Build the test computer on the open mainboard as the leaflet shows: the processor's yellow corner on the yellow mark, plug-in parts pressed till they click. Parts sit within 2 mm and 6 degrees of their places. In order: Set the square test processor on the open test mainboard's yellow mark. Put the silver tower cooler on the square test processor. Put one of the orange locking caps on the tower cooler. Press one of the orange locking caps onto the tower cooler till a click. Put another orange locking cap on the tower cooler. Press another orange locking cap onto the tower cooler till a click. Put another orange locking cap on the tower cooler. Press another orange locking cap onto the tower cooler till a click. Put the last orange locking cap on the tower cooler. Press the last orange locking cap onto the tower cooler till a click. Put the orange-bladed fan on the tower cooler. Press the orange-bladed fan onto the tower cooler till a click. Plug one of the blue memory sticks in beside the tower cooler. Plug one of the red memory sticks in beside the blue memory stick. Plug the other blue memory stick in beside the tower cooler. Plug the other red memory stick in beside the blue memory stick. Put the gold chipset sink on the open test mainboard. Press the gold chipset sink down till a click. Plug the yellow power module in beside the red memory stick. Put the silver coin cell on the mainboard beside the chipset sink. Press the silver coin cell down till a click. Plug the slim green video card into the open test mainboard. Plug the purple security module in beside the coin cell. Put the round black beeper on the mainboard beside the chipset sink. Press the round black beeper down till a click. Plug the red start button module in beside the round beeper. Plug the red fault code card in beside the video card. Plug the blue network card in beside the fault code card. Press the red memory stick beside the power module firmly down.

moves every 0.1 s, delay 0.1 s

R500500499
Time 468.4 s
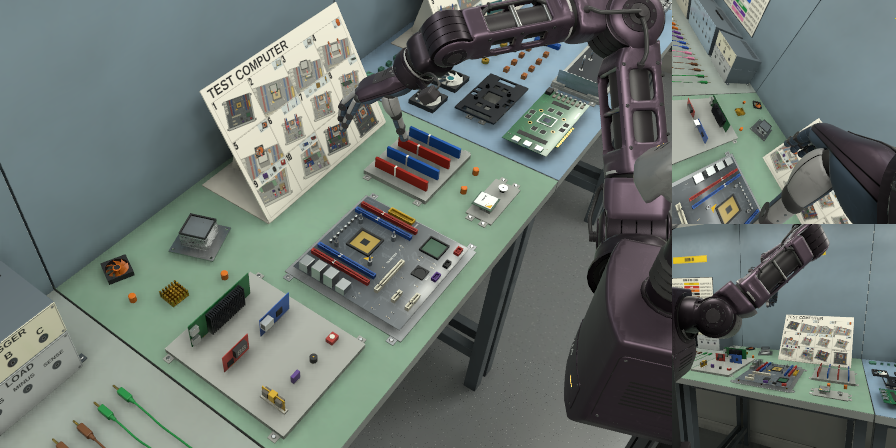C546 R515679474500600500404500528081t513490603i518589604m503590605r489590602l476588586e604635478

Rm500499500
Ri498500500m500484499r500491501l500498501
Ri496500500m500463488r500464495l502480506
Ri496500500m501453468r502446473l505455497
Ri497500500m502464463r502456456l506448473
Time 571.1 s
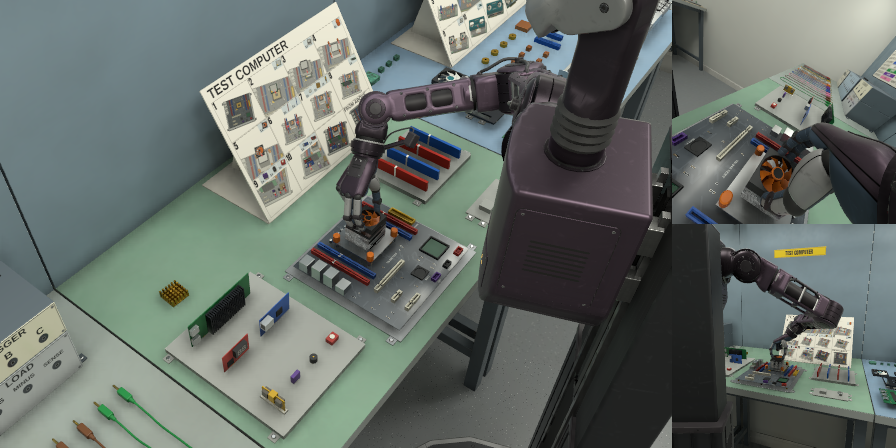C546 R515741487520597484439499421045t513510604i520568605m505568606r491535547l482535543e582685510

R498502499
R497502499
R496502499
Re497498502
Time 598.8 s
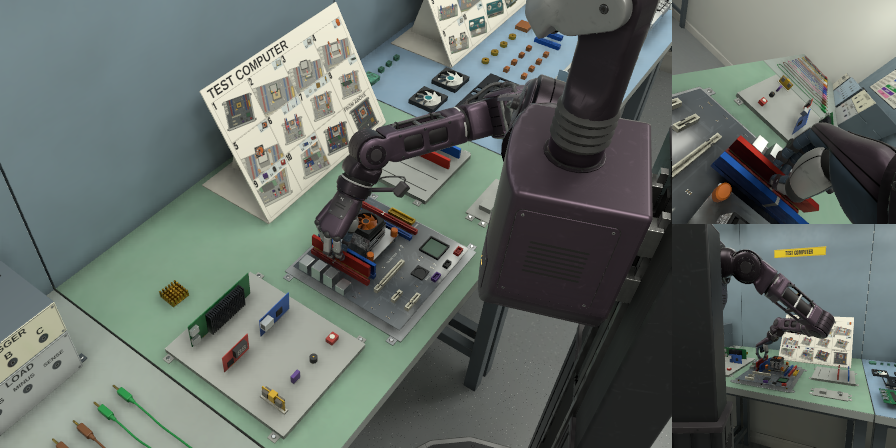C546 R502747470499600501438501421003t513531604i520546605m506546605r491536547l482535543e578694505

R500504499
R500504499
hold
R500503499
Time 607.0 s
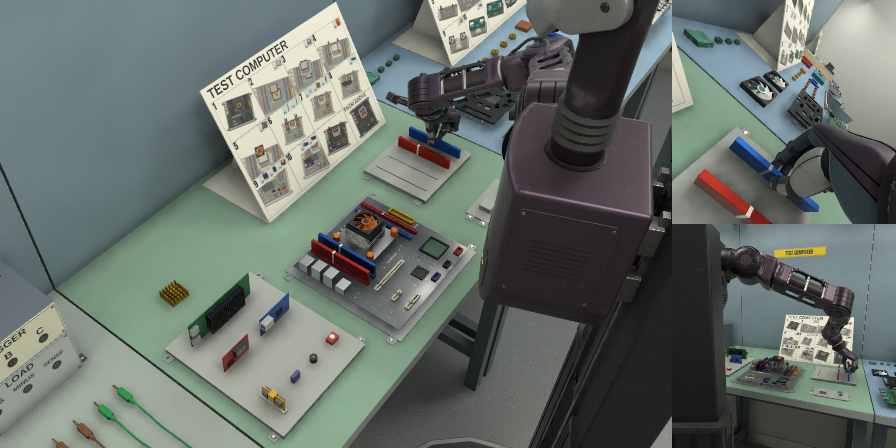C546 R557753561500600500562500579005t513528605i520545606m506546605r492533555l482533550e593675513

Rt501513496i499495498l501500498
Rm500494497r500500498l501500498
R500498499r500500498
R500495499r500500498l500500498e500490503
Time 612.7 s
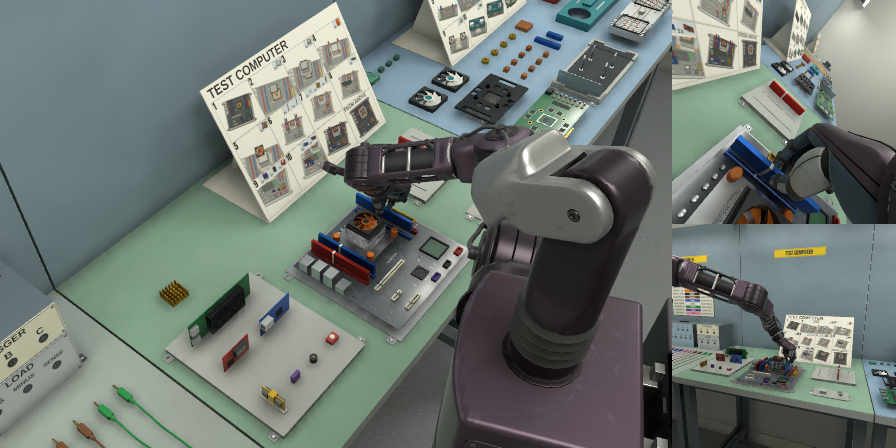C546 R524746498500600500560500580002t513531604i520546605m505546605r491536547l482535543e563672448

R500504499
R500504499
R500504499
R500504499
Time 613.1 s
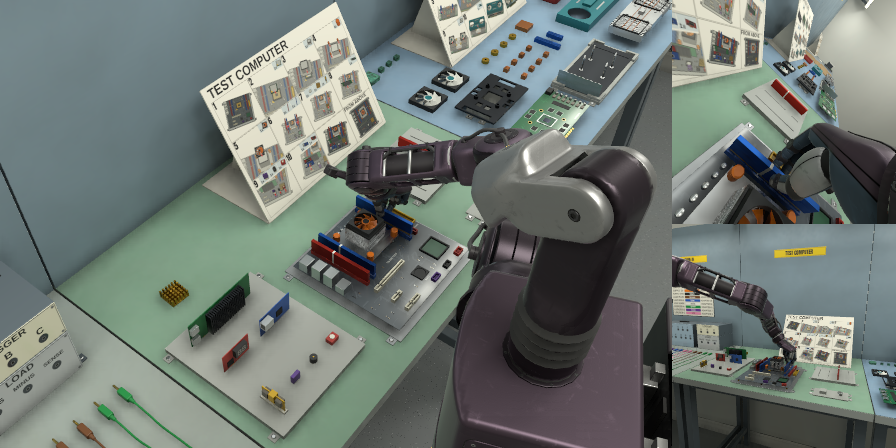C546 R524748499500600500560500580002t513531604i520546605m505546605r491536547l482535543e563674447

hold
hold
R499504497t501516494i498492497m499492497r500500501
R498506496500501500500t503531483i496485492m498485491
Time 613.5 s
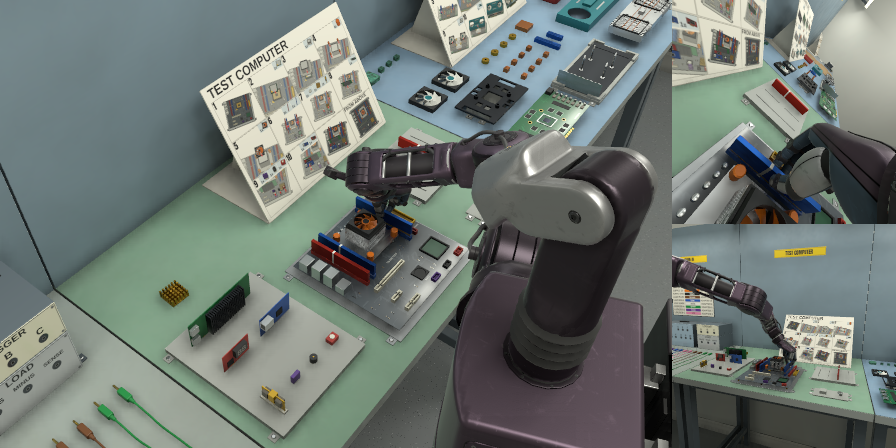C546 R524748499500600500560500580002t513531604i520546605m505545604r491536547l482535543e562674447

R499507496t507543468i494477486m498478485
R500508497t508545465i493477486m498477484
R500509497
R500511497r500500499
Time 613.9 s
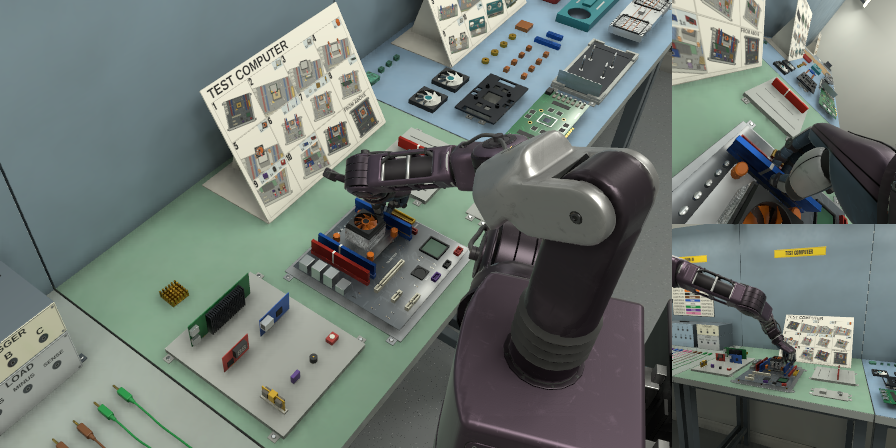C546 R524749498500600501561500579000t513532604i521545605m505545604r491536548l482535543e562676447

R500510497m498477484
R500511496i494476486
R500512496499500500500
R499511497
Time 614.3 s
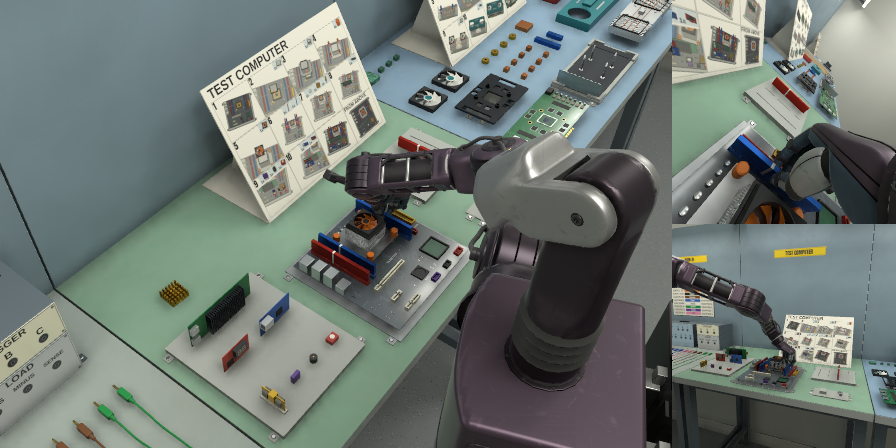C546 R524750498500600501561499580000t512532604i520545605m505545604r491536547l482535543e561677446

R499508497
R500504498
R500502498
R500500498
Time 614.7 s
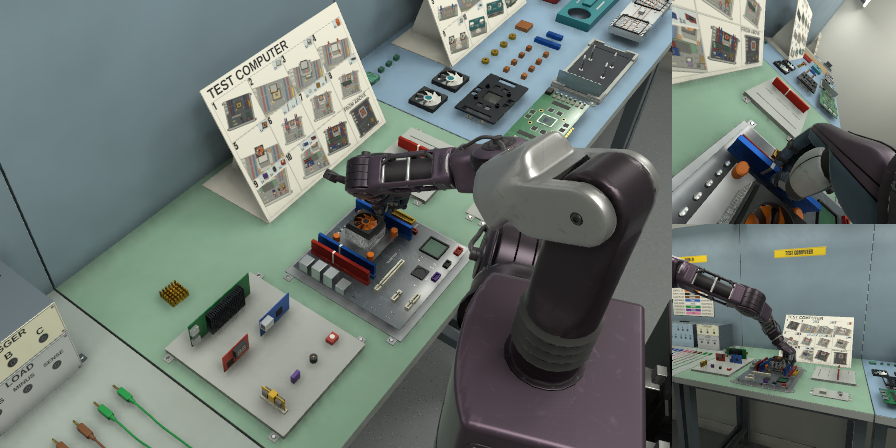C546 R524750498500600501561500580000t512532604i520545605m505545604r491536547l482535543e562676446

R500499498
hold
hold
Rt504526487i497487494m499487493
Rt500499500i500499500m500499500
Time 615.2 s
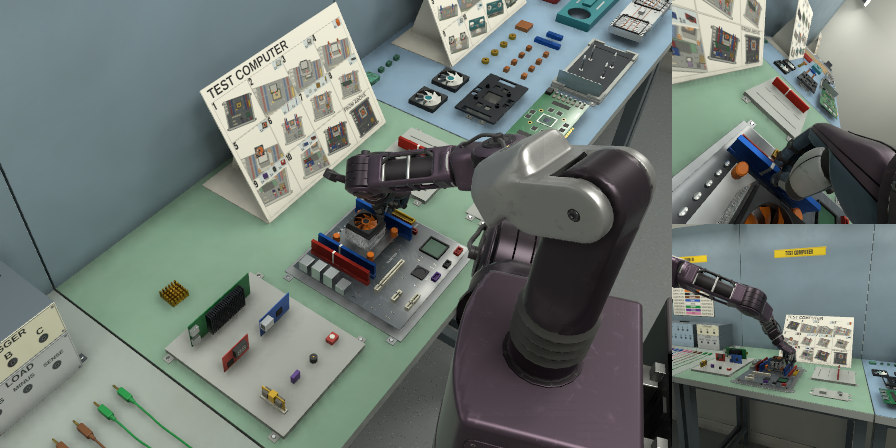C546 R524750498500600500561500580000t512532604i520545605m505545604r491536547l482535543e562676447

Rt500498500i500502500m500502500
Rt500496500i500504500m500504500
Ri500504499m500504499
Rt500498500i500503500m500503500
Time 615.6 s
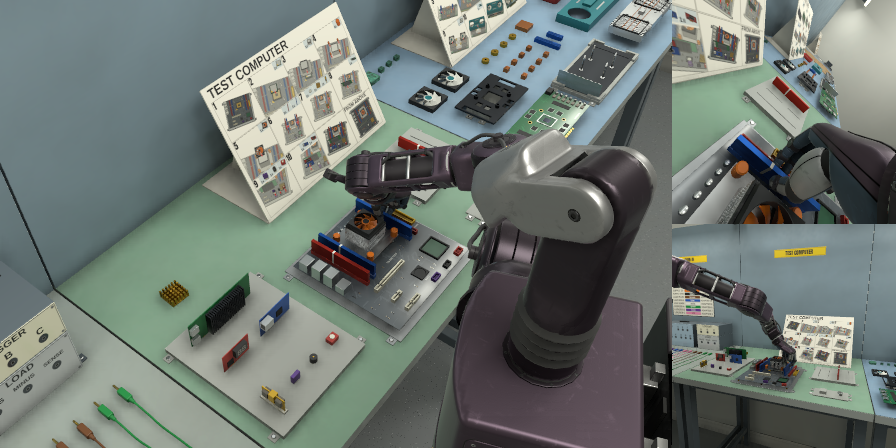C546 R524750498500600500561500580006t513529604i520548605m505548605r491536547l482535543e562676447

Rt500498500r500500501l500500501
Rt500499500r500499503
R500498499r500497504l501498505
R500497499m500501500r500499505l500499503
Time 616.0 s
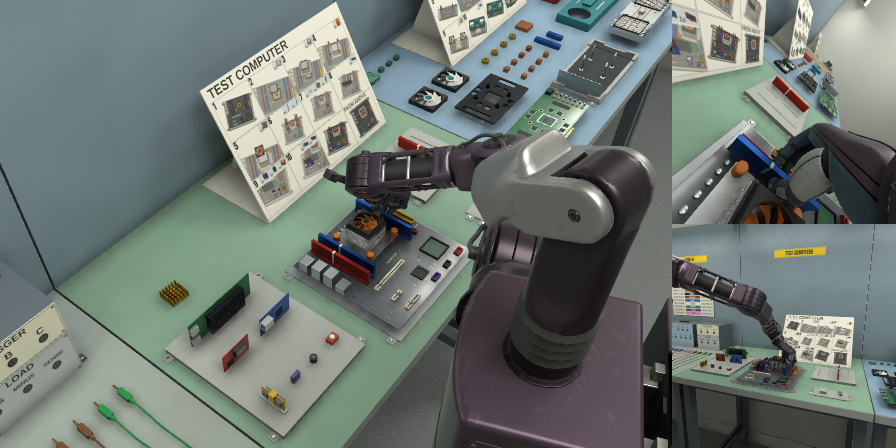C546 R524750498500600500561500580011t512527604i520551605m505551605r491535549l481535544e562676447

R500494499
R499489499r500500503l500500501
R497484500r500500502e500485505
R495479502i500501500r500500502l501500501e498483506
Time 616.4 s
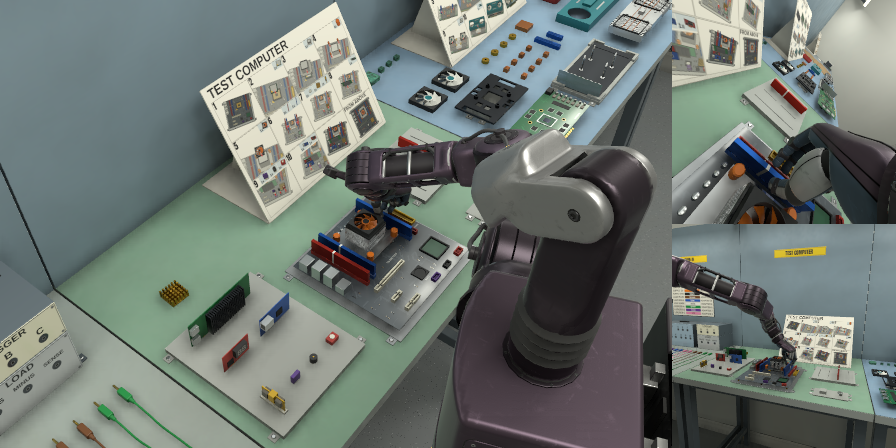C546 R524747498500600500561500580012t512527604i520551605m505551605r491534553l481533547e563674447

R493478504r500500502l500500501e498486504
R490480505l500500501e494493503
R491485504l500500501e494497502
Re496499501
